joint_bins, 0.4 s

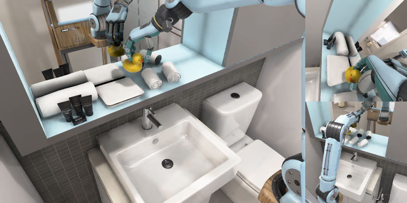R joints 14 17 25 94 32 39 -63, 809 108 1299, 11 8 -99, 63 76 13, 41, tips 15 18 124, 21 72 126, 4 75 125, -12 67 122, -28 69 109. Torso joints 723. Camera 168 461 1673, 66 -43 -62, -55 -84 0

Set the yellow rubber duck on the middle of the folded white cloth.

118 146 137 130 126 116 113 68 129 128 127 128 128 127 128 128 128 128 128 128 128 128 128 128
